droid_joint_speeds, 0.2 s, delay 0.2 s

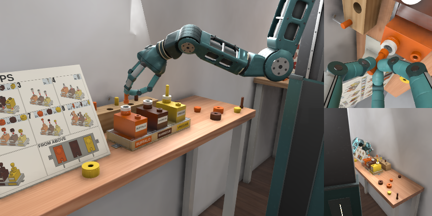R joints 24 4 107 -39 -59 -105, 496 -249 167, 54 -23 -81, -4 95 -30, 6, tips 0 -13 152, 7 4 149, -12 7 152. Torso joints 813. Base. Camera 854 586 397, -47 -83 -30, -87 48 4

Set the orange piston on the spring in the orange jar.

[0.00, -0.04, -0.22, -0.11, 0.21, 0.19, 1.00, 0.000, 0.000, 0.000, 0.000, 0.000, 0.000, 0.000, 0.000, 0.000, 0.000, 0.000, 0.000, 0.00]
